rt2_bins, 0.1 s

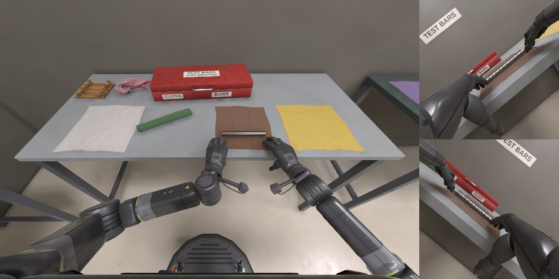R 450 -248 850, 56 12 -82, 80 17 58, 96, tips 15 -12 123, 21 106 124, 4 106 125, -13 107 121, -27 101 104. L 452 -53 850, 56 -12 -82, -80 17 -57, 96, tips 15 12 123, 21 -106 124, 4 -107 125, -13 -107 121, -28 -104 102. Base. Head 0 49. Camera 83 -2 1395, 64 0 -77, 0 -100 0

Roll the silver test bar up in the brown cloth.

0 127 128 124 128 129 128 0 128 128 128 128 128 128 128 128 128 128 128 128 128 128 128 128 128 124 128 128 128 0 128 128 128 128 128 128 128 128 128 128 128 128 128 128 128 128 128 128 128 128
